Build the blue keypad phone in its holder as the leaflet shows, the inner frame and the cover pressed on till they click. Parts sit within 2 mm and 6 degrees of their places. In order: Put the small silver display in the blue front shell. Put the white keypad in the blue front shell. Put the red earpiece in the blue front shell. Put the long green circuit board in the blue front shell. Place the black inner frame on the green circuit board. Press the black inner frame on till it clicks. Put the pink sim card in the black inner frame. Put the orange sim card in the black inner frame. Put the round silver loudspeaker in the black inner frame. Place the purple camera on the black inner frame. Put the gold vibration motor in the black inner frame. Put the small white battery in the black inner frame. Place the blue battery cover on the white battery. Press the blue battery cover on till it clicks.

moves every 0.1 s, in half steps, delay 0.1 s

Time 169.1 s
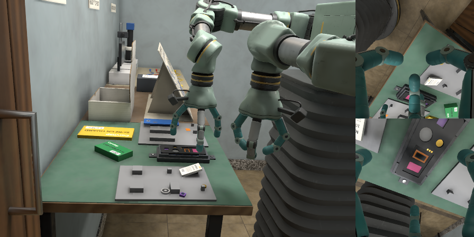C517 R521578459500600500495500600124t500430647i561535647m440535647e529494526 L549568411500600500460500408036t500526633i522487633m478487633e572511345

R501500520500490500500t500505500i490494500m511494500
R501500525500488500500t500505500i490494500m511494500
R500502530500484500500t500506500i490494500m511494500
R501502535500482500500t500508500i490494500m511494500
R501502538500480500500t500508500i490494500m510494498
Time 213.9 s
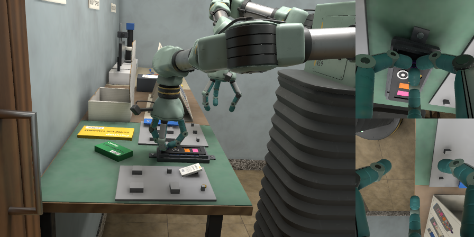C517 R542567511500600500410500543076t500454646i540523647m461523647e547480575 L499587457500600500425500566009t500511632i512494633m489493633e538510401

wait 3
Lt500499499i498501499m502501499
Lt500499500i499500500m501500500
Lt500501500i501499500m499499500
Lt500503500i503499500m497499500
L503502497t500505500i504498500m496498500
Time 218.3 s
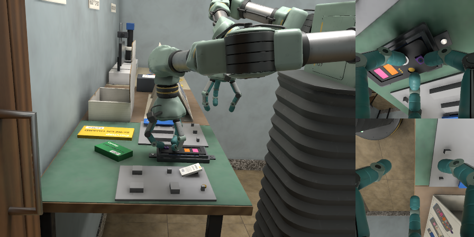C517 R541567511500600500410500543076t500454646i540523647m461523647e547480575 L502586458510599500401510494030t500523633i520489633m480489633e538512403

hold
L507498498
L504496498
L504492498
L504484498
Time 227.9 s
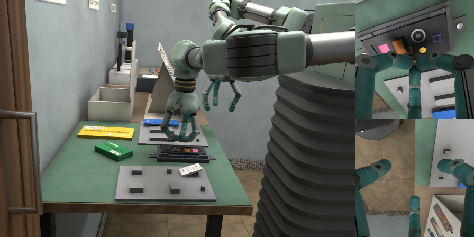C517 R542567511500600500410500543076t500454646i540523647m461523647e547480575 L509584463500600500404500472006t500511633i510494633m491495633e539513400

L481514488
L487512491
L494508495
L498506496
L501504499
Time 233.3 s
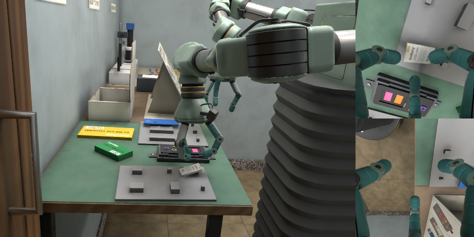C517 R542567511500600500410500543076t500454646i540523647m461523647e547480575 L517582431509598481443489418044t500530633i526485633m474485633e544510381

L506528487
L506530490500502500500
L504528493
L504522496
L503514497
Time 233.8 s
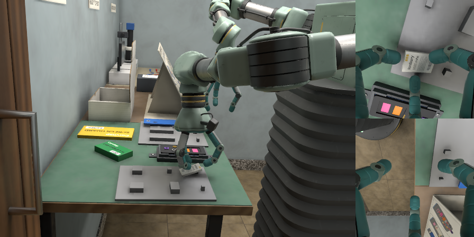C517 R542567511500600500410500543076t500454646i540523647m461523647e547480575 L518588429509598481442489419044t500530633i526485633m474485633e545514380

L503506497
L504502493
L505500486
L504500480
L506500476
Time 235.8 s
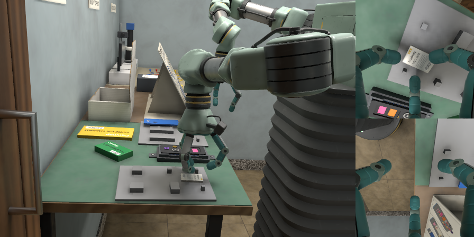C517 R542567511500600500410500543076t500454646i540523647m461523647e547480575 L519584423504600492456494411044t500530633i526485633m474485633e552514367

L503494500518472510500
hold
L501498501503494503500
L501498501
hold
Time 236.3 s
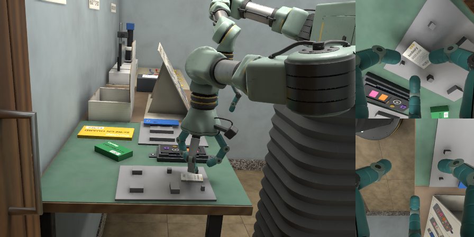C517 R541567511500600500410500543076t500454646i540523647m461523647e547480575 L519583423500600500467500405044t500530633i526485633m474485633e555517363

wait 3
L503498500
hold
hold
L501506501500506500500
L500514500500514500500
L497524500500522500500
L496530499500528500500
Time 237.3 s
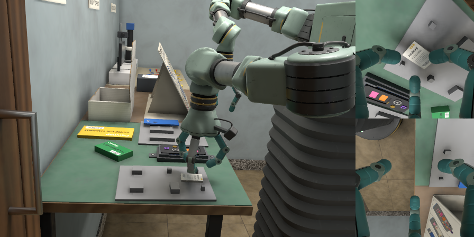C517 R542567511500600500410500543076t500454646i540523647m461523647e547480575 L519585423500600500464500407044t500530633i526485633m474485633e555518363

L496530499500524500500
L499528499500518500500
L499520499
L501514499
hold
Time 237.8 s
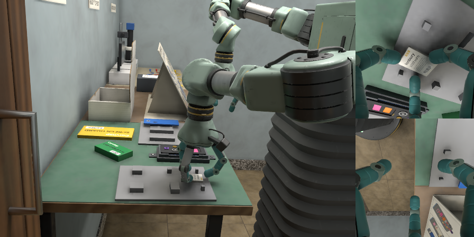C517 R541567511500600500410500543076t500454646i540523647m461523647e547480575 L518591423500600500452500412044t500530633i526485633m474485633e555520364

L503502500
hold
Lt500498500i496502500m504502500
Lt500497500i495503500m505503500
hold
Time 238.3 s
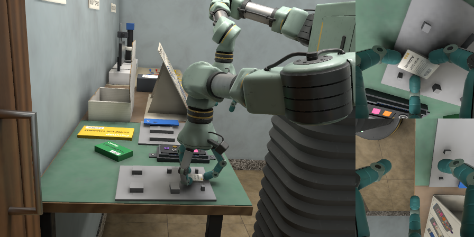C517 R542567511500600500410500543076t500454646i540523647m461523647e547480575 L518591423500600500452500413039t500529633i523486633m477487633e555521364

Lt500494500i495503500m505503500
Lt500498499i499501499m502501499
Lt500497498i497502498m504502497
hold
Li498501499m504503497
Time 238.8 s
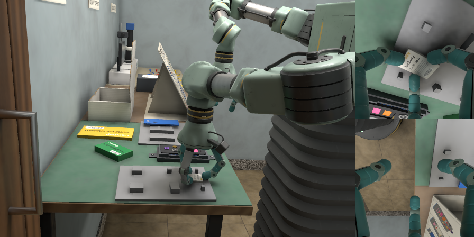C517 R542567511500600500410500543076t500454646i540523647m461523647e547480575 L518591423500600500452500412036t500528633i521488632m478486633e555521364

Lm503503498
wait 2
L503492500
L503484500
L503472500m502504498
L501462501
L501458501501506501500
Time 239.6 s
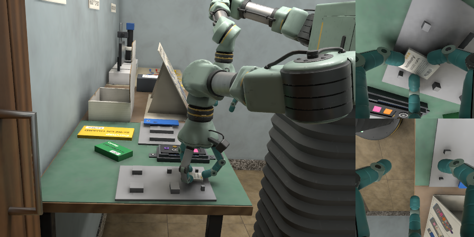C517 R541567511500600500410500543076t500454646i540523647m461523647e547480575 L518589423500600500452500412036t500528633i521488632m478487633e555519364

L502456504500512500500
L502464507500522500500
L501474514500534500500
L501486520500546500500
L500492524500558500500i499500500m503504498
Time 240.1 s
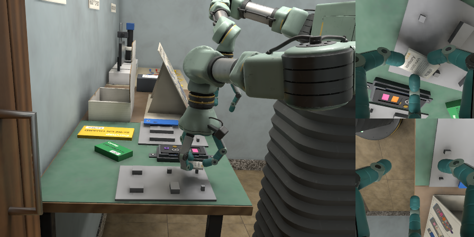C517 R542567511500600500410500543076t500454646i540523647m461523647e547480575 L518582424500600500441500419036t500528633i521488632m478487633e554514365

L500496530500572500500
L499496534500584500500
L501498535500592500500
L499496537501596501500
L499498537501596501500
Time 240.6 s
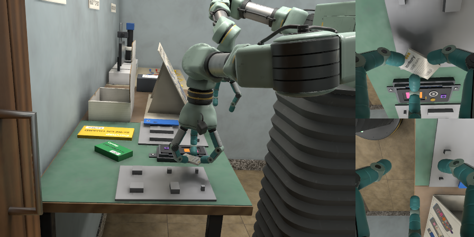C517 R541567511500600500410500543076t500454646i540523647m461523647e547480575 L517582430500600500408500460036t500528633i520488632m478487633e550511370

L500498540501598501500
L500496540500598500500
L500498540500600500500
L500496540500598500500
L500498540500598500500
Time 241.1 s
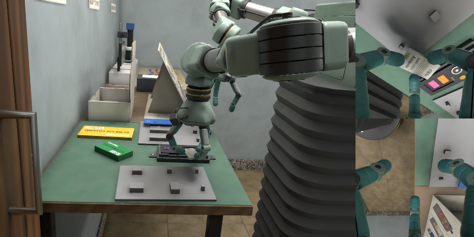C517 R542567511500600500410500543076t500454646i540523647m461523647e547480575 L517582438500600500403500526036t500528633i520488632m478487633e546506377

L501496538501598501500
L501496538501600501500
L501498538501600501500
L499498537500600500500
L498498538500598500500
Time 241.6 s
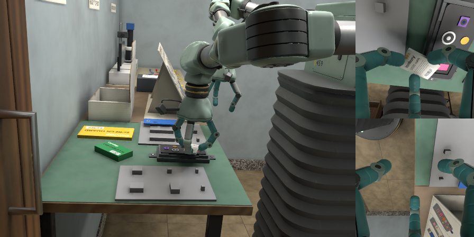C517 R542567511500600500410500543076t500454646i540523647m461523647e547480575 L516582447500600500447500585036t500528633i520488632m478487633e542502385

L499496537500598500500
L499496537501596501500
L501496535501594501500
L500498533500584500500
L500498530500574500500
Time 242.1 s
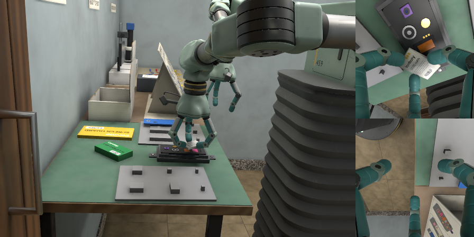C517 R541567511500600500410500543076t500454646i540523647m461523647e547480575 L516582454500600500504500600036t500528633i520488632m478487633e540499392

L501498523500560500500
L501496517501550501500
L501496511501536501500
L502496507500524500500
hold
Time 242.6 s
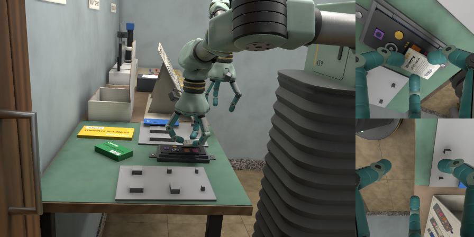C517 R541567511500600500410500543076t500454646i540523647m461523647e547480575 L515582458500600500541500591036t500528633i520488632m478487633e539497396

hold
hold
L501498499
Li501500500
hold
Li499501499m503503498
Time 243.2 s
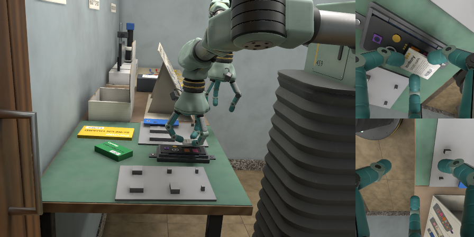C517 R541567511500600500410500543076t500454646i540523647m461523647e547480575 L515582458500600500544500590036t500528633i521488632m478487633e539497397

hold
L504502498
L504508498500500503500
L505516497499500504500
L504520496500500506500
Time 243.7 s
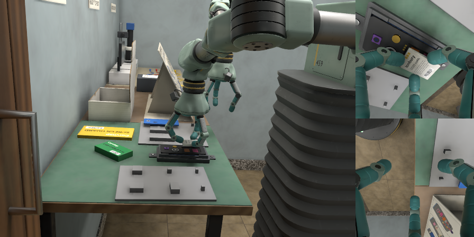C517 R542567511500600500410500543076t500454646i540523647m461523647e547480575 L516583458499600500544500590036t500528633i521488632m478487633e539498397

L504520496499498504500
L503516497
hold
L503506500
L501504499
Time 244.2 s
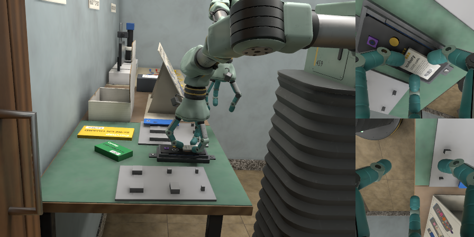C517 R541567511500600500410500543076t500454646i540523647m461523647e547480575 L516587458498600499543502590036t500528633i521488632m478487633e539500397

L501504499
hold
hold
L503500497
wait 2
Lt500499499i500500499m501502499
Lt500500501i499500500m500500501
Lt500502500i501499500m499499500
Lt500503500i503498500m497498500
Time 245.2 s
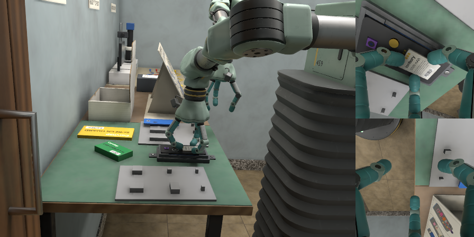C517 R542567511500600500410500543076t500454646i540523647m461523647e547480575 L516587458498600499543502590036t500528633i521488632m478487633e539501397

Lt500504500
hold
L503498500m497498501
Lt500502501i501500500
L503494500t500502501m497498501
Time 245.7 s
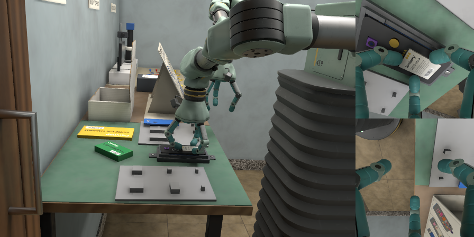C517 R542567511500600500410500543076t500454646i540523647m461523647e547480575 L516588458498600499543502590042t500531632i524486632m475485632e539501397

L503488500t500502501
L503476500
L501466499501500499500t500499500i501499500m499500500
L503460497t500498500i502499501m501501500
L503462497501500496500
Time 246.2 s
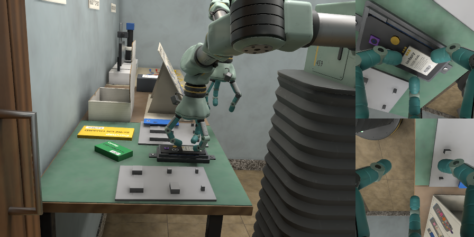C517 R541567511500600500410500543076t500454646i540523647m461523647e547480575 L516584458498600499543501590045t500532633i525486632m473484633e539498397

L501472499t500498500
L501484499
L503492500501500499500
hold
hold
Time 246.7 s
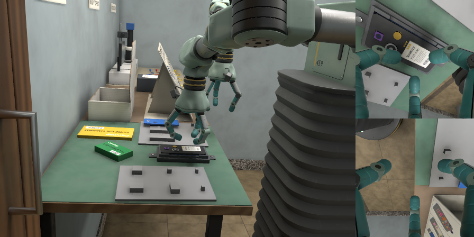C517 R541567511500600500410500543076t500454646i540523647m461523647e547480575 L516580458500600500543500590044t500530633i526485633m474485633e539496396

hold
hold
hold
L501498496
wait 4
R489500501 L507496493500494500500t500504503i507496506m493497506
